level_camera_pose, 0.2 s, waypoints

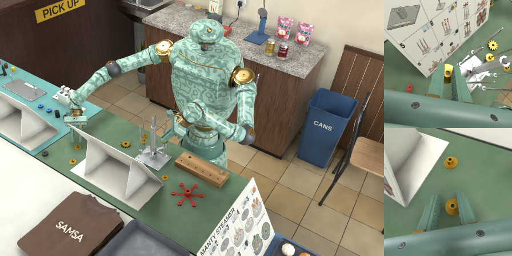R -510 1302 1447, 10 72 -69, -99 1 -13, 27. L -56 1106 1268, -63 78 -1, -2 0 100, 13. Base. Camera 1356, 4 63 77, 100 -6 0
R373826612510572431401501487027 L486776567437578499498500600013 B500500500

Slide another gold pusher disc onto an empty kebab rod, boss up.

R372826612 L484773588438578503505499600000 B500501500
